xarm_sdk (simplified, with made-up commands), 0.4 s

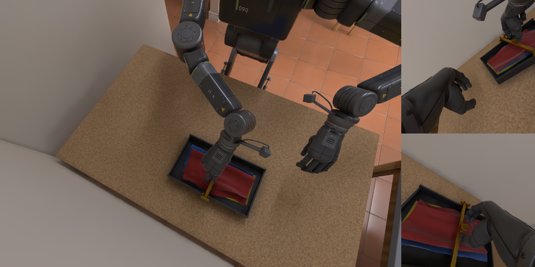R 614 114 90, 4 -1 -100, 98 -20 4, 34, tips 15 22 124, 24 72 126, 6 71 125, -10 40 66, -21 39 59. L 465 354 142, 18 0 -98, -98 1 -18, 30, tips 15 -24 124, 21 -69 125, 4 -69 125, -13 -69 122, -28 -71 109. Base. Camera 734 130 759, -31 -18 -93, -44 90 -3
right.set_servo_cartesian([614.5, 114.4, 90.1, 177.9, -0.1, 78.6])
right.set_gripper_position(305)
right.move_thumb(14.7, 21.9, 124.4)
right.move_index(24.3, 71.6, 125.8)
right.move_middle(6.3, 71.2, 125.4)
right.move_ring(-9.9, 40.1, 66.1)
right.move_little(-21.2, 38.9, 58.6)
left.set_servo_cartesian([465.4, 353.8, 142.4, -169.8, 0.3, -90.4])
left.set_gripper_position(265)
left.move_thumb(14.7, -24.2, 124.2)
left.move_index(21.0, -69.3, 125.3)
left.move_middle(4.2, -68.9, 125.5)
left.move_ring(-12.8, -69.4, 121.8)
left.move_little(-27.5, -71.3, 109.4)
base.move(0.0, 0.0, 0.0)

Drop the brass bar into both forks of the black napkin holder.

right.set_servo_cartesian([600.0, 70.9, 141.5, 177.8, -0.1, 80.1])
right.set_gripper_position(370)
right.move_thumb(14.7, 17.7, 124.4)
right.move_index(24.0, 76.1, 125.8)
right.move_middle(6.3, 75.8, 125.4)
right.move_ring(-10.0, 40.0, 66.5)
right.move_little(-21.6, 38.9, 60.0)
left.set_servo_cartesian([465.4, 353.9, 142.4, -169.8, 0.4, -90.3])
left.set_gripper_position(267)
left.move_thumb(14.9, -24.8, 124.3)
left.move_index(21.0, -68.5, 125.2)
left.move_middle(4.2, -68.7, 125.5)
left.move_ring(-12.8, -69.2, 121.8)
left.move_little(-27.3, -71.2, 109.5)
base.move(0.0, 0.1, 0.0)
